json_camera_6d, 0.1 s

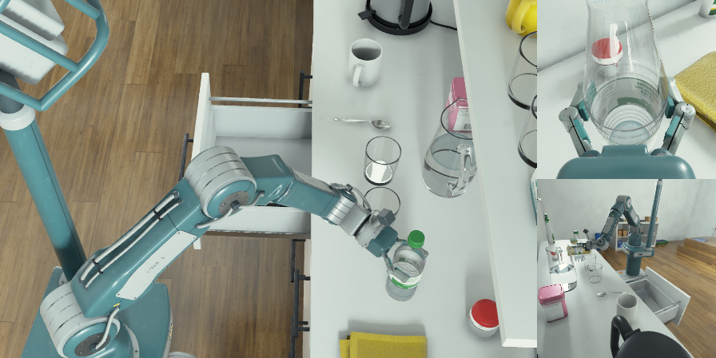R 290 174 1537, 76 61 -22, -64 62 -45, 57. Base. Camera 1698, 1 -58 -81
{"arm": {"position": [0.290, 0.174, 1.537], "rotation": [0.136, -0.485, -0.864, -0.638, 0.624, -0.451], "gripper": 0.057}, "base": [0.000, 0.000, 0.000]}

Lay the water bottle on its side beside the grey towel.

{"arm": {"position": [0.289, 0.170, 1.532], "rotation": [0.149, -0.484, -0.862, -0.642, 0.616, -0.456], "gripper": 0.053}, "base": [0.000, 0.000, 0.000]}
